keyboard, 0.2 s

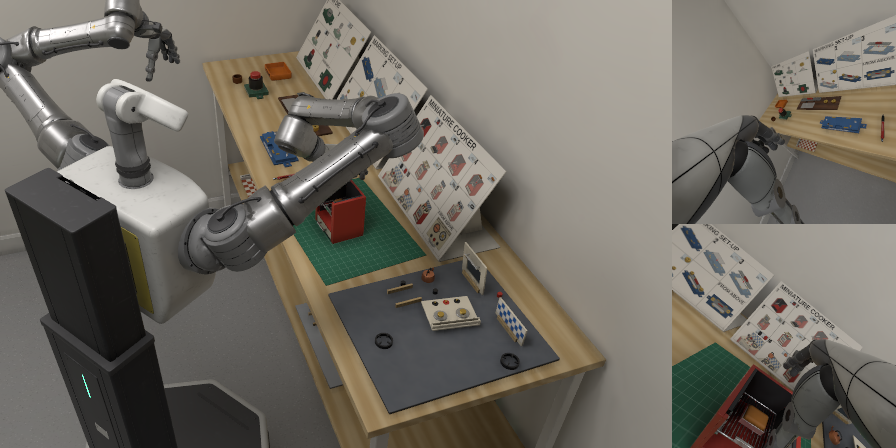R 44 984 1400, 17 98 7, 89 -18 42, 102, tips 9 -9 133, 24 112 135, 6 107 135, -11 44 71. L -446 770 1609, 0 100 0, -30 0 -95, 104, tips 9 10 133, 25 -112 135, 6 -113 135, -11 -113 131. Base. Camera 1148, 2 63 78, 100 -3 0

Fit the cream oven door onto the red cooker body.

R> middle 0 2 0
